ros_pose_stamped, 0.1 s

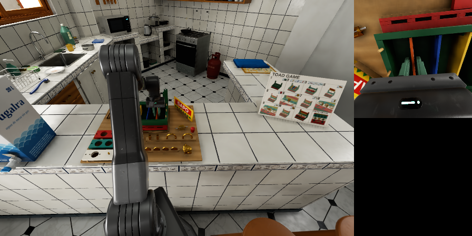R 572 -305 71, 0 0 -100, 51 86 0, 18. Base. Head -32 42. Camera -97 -46 675, 63 -39 -67, -53 -85 0
pose: {position: {x: 0.5715, y: -0.3052, z: 0.0713}, orientation: {x: 0.265, y: 0.964, z: 0.001, w: 0.002}}
gripper: {position: 0.0179}
base: {forward: 0.0000, left: 0.0000, turn_left: 0.000}
head: {pan: -0.555, tilt: 0.734}

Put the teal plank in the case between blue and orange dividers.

pose: {position: {x: 0.5714, y: -0.3037, z: 0.0862}, orientation: {x: 0.265, y: 0.964, z: 0.001, w: 0.001}}
base: {forward: 0.0001, left: 0.0000, turn_left: 0.000}
